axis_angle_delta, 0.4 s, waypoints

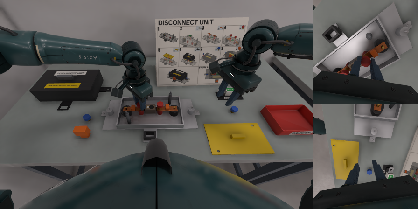R 425 -243 115, 0 0 -100, 95 32 0, 38. L 443 66 58, 0 0 -100, 74 67 0, 26. Base. Head 0 50. Camera 106 0 458, 64 0 -77, 0 -100 0

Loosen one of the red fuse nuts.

right position: 0.0 0.0 0.0
left rotation: 0.00 0.00 1.00 54.6; gripper: 1.7
